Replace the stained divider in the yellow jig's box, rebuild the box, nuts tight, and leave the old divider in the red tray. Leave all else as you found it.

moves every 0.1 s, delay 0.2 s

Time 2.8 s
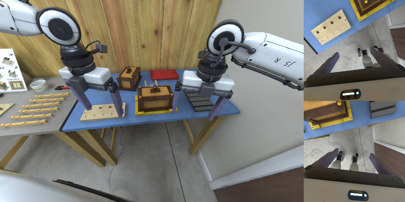C543 R539582313500600500597500476128e601530274 L454577315500600500597500476128e392490277 E513544

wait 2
L497499501
L494497502501499500500
L490496504501498500500
L485495505502498500500e491502489
L482493506502498499500e488503486
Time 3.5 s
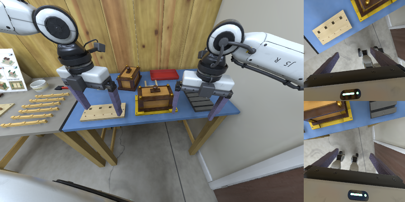C543 R539582313500600500597500476128e601530274 L452576316500600501597500477128e390491276 E513544

L479492505502497499500e485506484
L476492505502497499500e484508483
L474492504502497499500e483510482
L473493503502497499500e481513481
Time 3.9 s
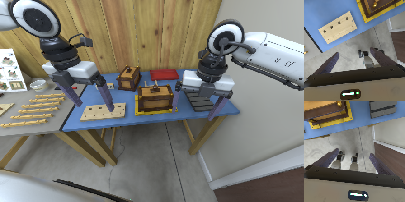C543 R539581313500600500597500476128e601530274 L443572318502600504598499481128e384493269 E513544

L473495501502497498500e481517481
L474497499501498497500e481520481
L476499498500499496500e482524484
L479502498500501496500e483527487
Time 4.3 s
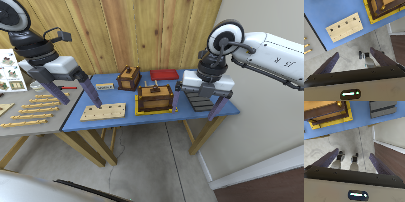C543 R539582313500600500597500476128e601531274 L430570319507600507599494485128e375501260 E513544

L483505497500502496500e485529489
L487507496499504496500e487531493
L492508496499506495500e490532498
L497510497499507495500e492534502
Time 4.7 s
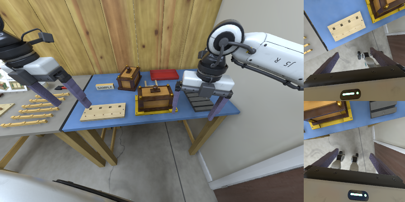C543 R539581313500600500597500476128e601531274 L423572317515599506597487481128e368515255 E513544

L502511497498509495500e495535508
L507510498499512496500e498535514
L511509500499513497500e501532517
L514508501500514498500e504529521
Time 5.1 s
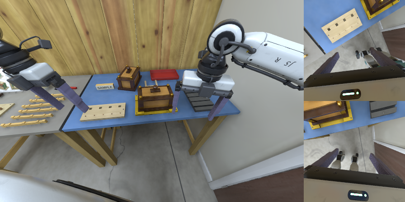C543 R539581313500600500597500476128e601530274 L424576317522597502593480469128e365530258 E513544

Re500500499 L516507502500516499500e507526524
L517504503501517500500e509521527
L518501504501517501500e511514528
L518500504502517503500e513510528
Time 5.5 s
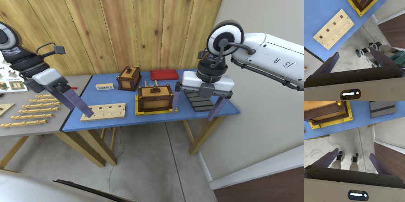C543 R539582313500600500597500476128e601531274 L431579317524597497582478448128e368541268 E513544

L517497505503516504500e515505529
L516496505503516504500e515502526
L514494505503515505500e514498524
L513494505503514506500e515495523
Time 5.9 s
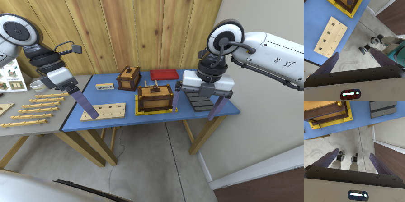C543 R539581313500600500597500476128e601531274 L438578319517598495568484428128e374544280 E513544

L510493505503512506500e515494521
L509493505503511505500e513493517
L507494503503509505500e510492513
L505494503502508505500e510492512
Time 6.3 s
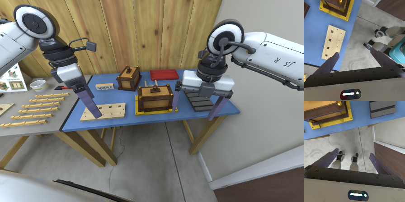C543 R539582313500600500597500476128e601531274 L444575322507600497552494415128e380541289 E513544

L504494503502506504500e509493510
L503496503502505503500e506494507
L501497501501503502500
L501498500501501501500
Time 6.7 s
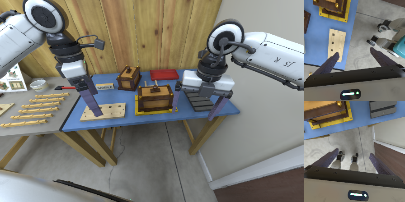C543 R539582313500600500597500476128e601531274 L445573323501600500544499410128e384538293 E513544

hold
L500500500500500500500
hold
hold
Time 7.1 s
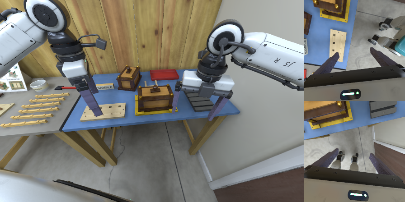C543 R539582313500600500597500476128e601531274 L445572323500600500544500410128e384538294 E513544

B500500502
B501500510
B502500524
B503500538
B503500550
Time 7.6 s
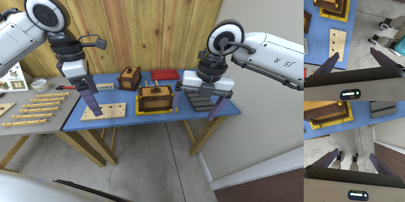C543 R539582313500600500597500476128e601531274 L445572323500600500544500410128e384538294 E513544

R499500500 L499500500 B504500560
R499500500 B505500567
R499500501 L499501500 B505501572
B505501574
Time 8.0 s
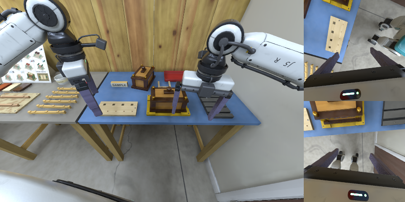C543 R539582313500600500597500476128e599531277 L445572323500600500544500410128e382538291 E513544

L499500499 B505500573
B505500569
B504500562
B503500553
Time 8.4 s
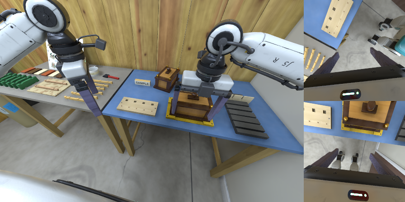C543 R539582314500600500597500476128e599531277 L445573323500600500544500410128e382538291 E514544

L501500500 B503500541
B502500528
R501500500 B501500514
R502500499 L501500501 B504500502
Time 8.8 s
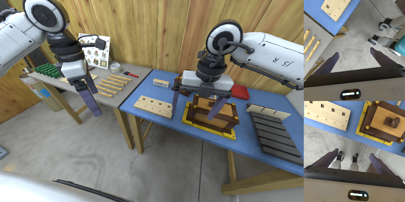C543 R539582314500600500597500476128e601531274 L445573323500600500544500410128e384538293 E514544

B515500493
B529500486
L501501503 B542500480
B551499475
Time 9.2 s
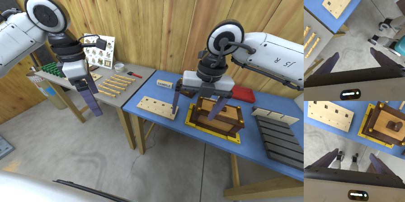C543 R540581314500600500597500476128e602531276 L445572323500600501544500410128e386538297 E514544

L501500501 B558498471
B561498470
B560498471
B556499473
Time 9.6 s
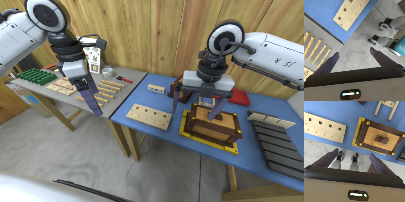C543 R540582313500600500597500476128e601531274 L446572323500600500544500410128e384538294 E513544

B548499476
B537499481
B524499488
R499499498 L499499497 B510500495
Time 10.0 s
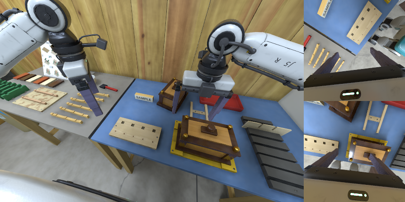C544 R540582313500600500597500476128e602531274 L445572323500600500544500410128e385538296 E513544

hold
hold
L500500500
hold
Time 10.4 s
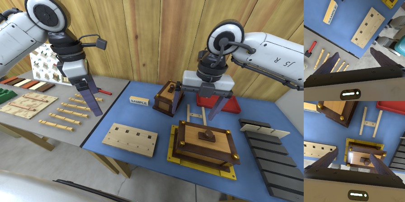C543 R540582313500600500597500476128e601531274 L445572323500600500544500410128e385538294 E513544

hold
hold
E499500
E484505
E455514
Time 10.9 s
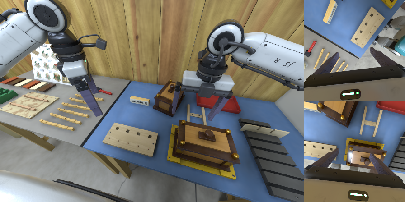C543 R539582313500600500597500476128e601531274 L445572323500600500544500410128e384538294 E513544

E423524
E401531
E398532
E415527
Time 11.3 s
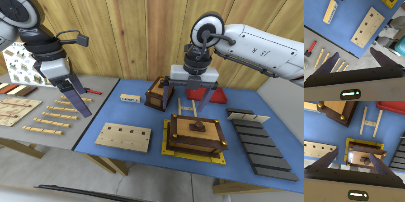C547 R522580321500600500600500497128e590530294 L427571311500600500562500421128e374537269 E502548

E447516
hold
hold
hold
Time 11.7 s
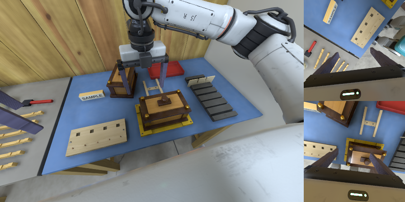C553 R489578324500600500595500531128e563527323 L404569282500600500585500447128e368535225 E482554

hold
hold
hold
R507500501500509500460e508492499 L510499503500502500460e502496507
R516500502500520500460e518487497 L523498508500504500460e503490517
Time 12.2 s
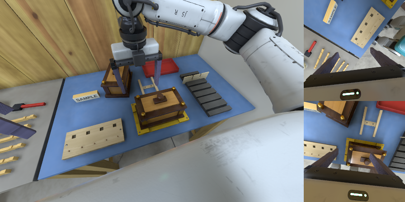C553 R488578324500600500595500532128e562527323 L404569282500600500585500448128e368535224 E481554

R527500504500533500460e528492496 L538497514500507500460e507480525
R535501506500543500500e535498495 L549497518500509500460e513471533
R540501507500549500500e539499492 L556497520500511500464e518465538
R542501507499552500460 L558497520500511500500e524471542
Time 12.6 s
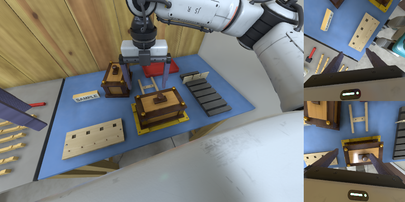C553 R499578326500600500599500486111e573524322 L419568287500600500580500440073e372526235 E481554

R542500506499553500460 L558497520500511499500e529481545
R541500506500553500460 L559498521500511499500
R541500507500553499460 L559500521501511499500
R542500507499553499460 L559501521501511499500
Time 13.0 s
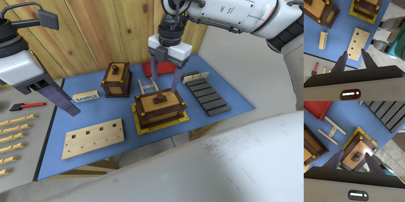C553 R517578328499600500560501420088e591524316 L444567296499600499569500427056e385517254 E481554

R542500506500553500460 L558501520500511499500
R542501507500553500478e533501477 L558502520500511500500e547494534
R542501507500553500500e531501477 L558504521501511500500e549495529
R542500507500553500500e528503476 L558505521501511499500e551498525
